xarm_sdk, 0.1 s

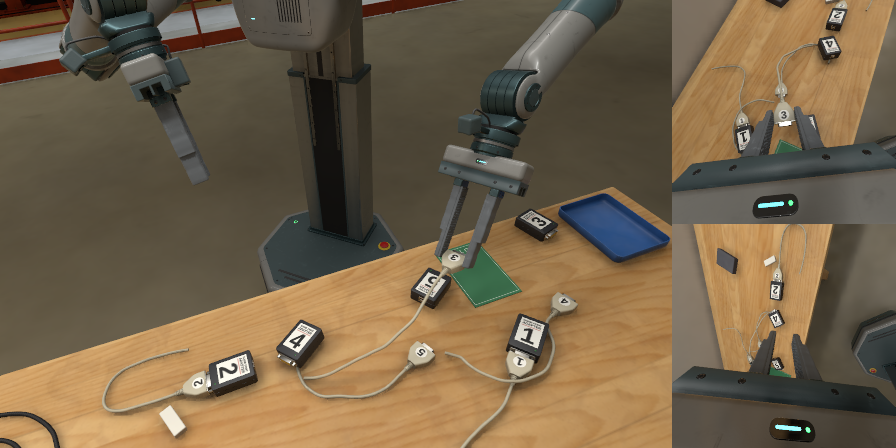R 674 191 293, 18 39 -90, -68 -62 -40, 30. L 548 564 139, 59 -9 -81, -26 -96 -9, 38. Camera 1059 636 645, -66 -37 -65, -43 90 -7
right.set_servo_cartesian([673.6, 191.2, 292.9, -156.1, 8.8, -43.7])
right.set_gripper_position(199)
left.set_servo_cartesian([547.6, 564.0, 138.7, -173.9, -35.9, -18.9])
left.set_gripper_position(254)

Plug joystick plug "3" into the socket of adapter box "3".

right.set_servo_cartesian([673.3, 207.1, 295.6, -155.6, 12.4, -42.1])
left.set_servo_cartesian([562.4, 519.1, 183.2, -170.0, -36.1, -27.7])
left.set_gripper_position(189)
